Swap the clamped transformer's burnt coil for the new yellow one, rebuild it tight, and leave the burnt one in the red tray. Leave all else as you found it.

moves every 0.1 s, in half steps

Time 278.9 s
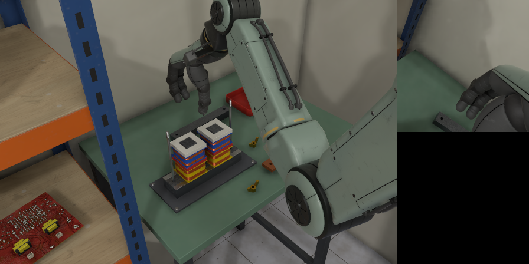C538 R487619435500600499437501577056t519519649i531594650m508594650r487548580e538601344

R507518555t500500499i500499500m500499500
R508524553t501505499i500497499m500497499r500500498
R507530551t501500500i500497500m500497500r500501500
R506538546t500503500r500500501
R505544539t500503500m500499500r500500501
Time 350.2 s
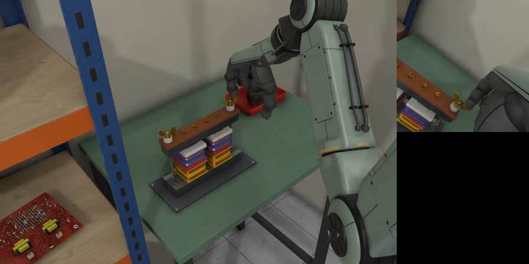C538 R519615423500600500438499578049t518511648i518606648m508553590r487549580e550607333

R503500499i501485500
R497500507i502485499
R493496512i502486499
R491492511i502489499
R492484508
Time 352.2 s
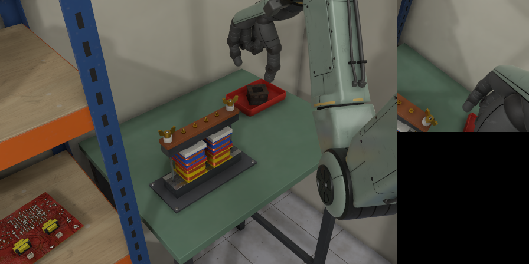C538 R521596429500600500438500578046t519511648i520601649m508553590r487549580e550600349

hold
hold
hold
hold
hold
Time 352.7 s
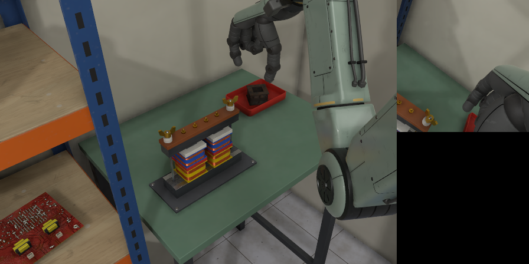C538 R521596429500600500438500578046t519511648i520601649m508553590r487549580e550600349

done
